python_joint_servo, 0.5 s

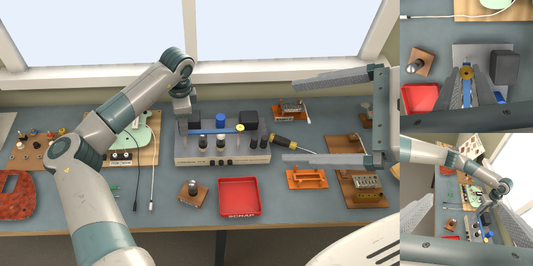R joints 89 26 -31 144 -91 87 33, 382 12 544, 33 80 -49, 94 -22 27, 128. L joints 72 35 -66 89 -105 103 148, 670 235 170, 0 0 -100, 99 16 0, 26. Torso joints 794. Base. Camera 39 162 957, 61 2 -79, 0 -100 -3
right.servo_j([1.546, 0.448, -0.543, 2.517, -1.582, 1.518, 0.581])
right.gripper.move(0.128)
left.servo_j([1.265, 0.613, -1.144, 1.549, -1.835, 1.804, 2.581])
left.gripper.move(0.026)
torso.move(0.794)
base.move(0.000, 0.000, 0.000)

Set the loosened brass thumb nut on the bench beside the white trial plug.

left.servo_j([1.270, 0.610, -1.128, 1.549, -1.832, 1.824, 2.723])
left.gripper.move(0.000)
